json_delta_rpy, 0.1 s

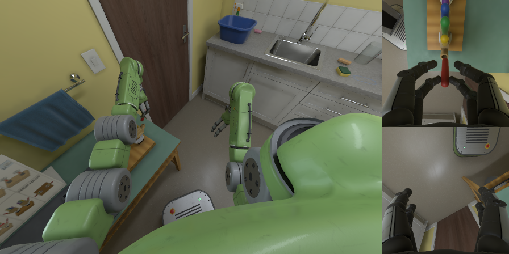R 381 -343 218, 0 0 -100, 0 100 0, 126, tips 18 -74 147, 18 74 147, -18 74 147, -18 -74 147. L 643 73 237, -12 17 -98, 82 58 0, 32, tips 19 24 147, 18 -24 147, -18 -15 147, -18 14 147. Base. Camera 99 -27 810, 51 -19 -84, -36 -93 0

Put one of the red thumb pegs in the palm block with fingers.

{"left": {"position": {"x": -0.6, "y": -0.5, "z": -9.0}}}
